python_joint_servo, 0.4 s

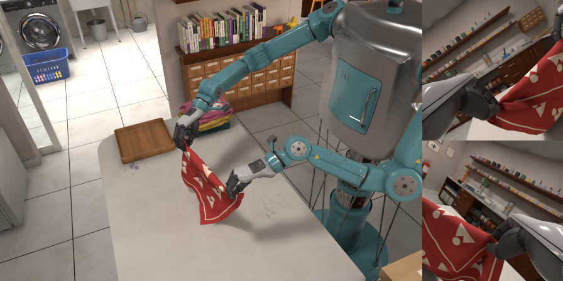R joints 59 30 -60 69 56 -28 16, 664 -131 204, 29 33 -90, 87 31 39, 0, tips 16 46 122, 19 57 125, 4 55 124. L joints 30 15 -33 98 -6 -60 49, 594 119 196, 40 -16 -90, -91 -12 -39, 0, tips 14 -41 124, 16 -56 125, 3 -53 124. Torso joints 403. Base. Camera 833 735 899, -23 -76 -61, -94 34 -7
right.servo_j([1.023, 0.517, -1.047, 1.212, 0.974, -0.486, 0.275])
right.gripper.move(0.000)
right.move_thumb(0.016, 0.046, 0.122)
right.move_index(0.019, 0.057, 0.125)
right.move_middle(0.004, 0.055, 0.124)
left.servo_j([0.529, 0.254, -0.576, 1.707, -0.102, -1.053, 0.852])
left.gripper.move(0.000)
left.move_thumb(0.014, -0.041, 0.124)
left.move_index(0.016, -0.056, 0.125)
left.move_middle(0.003, -0.053, 0.124)
torso.move(0.403)
base.move(0.000, 0.000, 0.000)

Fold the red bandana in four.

right.servo_j([0.879, 0.579, -0.998, 1.364, 0.772, -0.490, 0.413])
right.move_thumb(0.018, 0.066, 0.111)
right.move_index(0.020, 0.037, 0.116)
right.move_middle(0.005, 0.050, 0.121)
left.servo_j([0.409, 0.250, -0.598, 1.769, -0.206, -1.037, 0.897])
left.move_thumb(0.019, -0.068, 0.111)
left.move_index(0.020, -0.039, 0.117)
left.move_middle(0.004, -0.046, 0.120)
